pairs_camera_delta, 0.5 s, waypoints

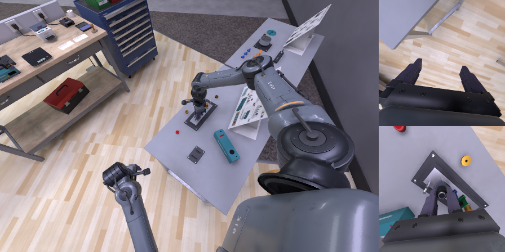R 55 -82 978, 0 47 88, -26 -85 46, 25. L -256 266 708, 3 44 90, 5 90 -44, 94. Base. Camera 896, 0 -47 -88

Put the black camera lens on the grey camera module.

R: position x=+0 y=+1 z=+0 grip=-25 | base forward=+0 left=+0 turn_left=+0.0
